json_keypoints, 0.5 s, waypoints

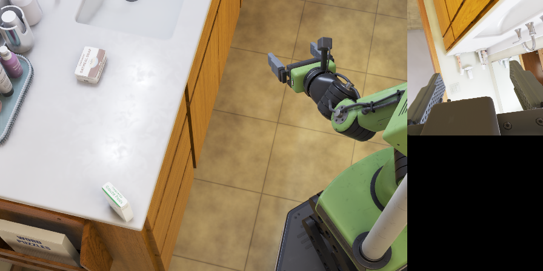R 372 98 1024, 87 -16 -47, 22 97 8, 94. Camera -249 663 2283, 39 -20 -90, -51 -86 -3
{"arm": {"points": [268.1, 117.3, 1080.3, 359.7, 42.9, 1019.3, 384.6, 153.8, 1027.9]}}

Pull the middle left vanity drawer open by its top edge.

{"arm": {"points": [267.8, 117.6, 1004.7, 359.4, 43.2, 943.7, 384.3, 154.1, 952.5]}}
